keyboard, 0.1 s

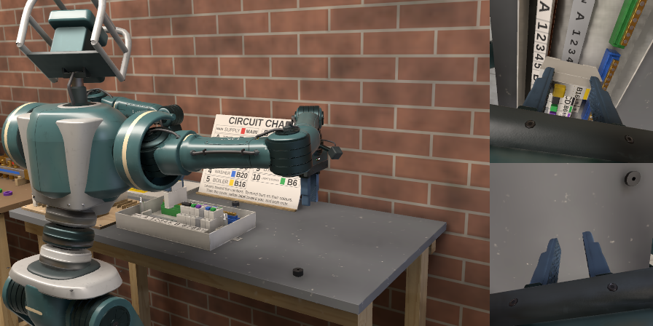R 153 425 1392, 0 100 0, -58 0 -82, 30. L -226 442 1636, -1 100 -1, 58 1 81, 44. Base. Camera 569, -1 23 97, 100 3 0

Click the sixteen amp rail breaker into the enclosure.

L> d5 f12 s4 x9
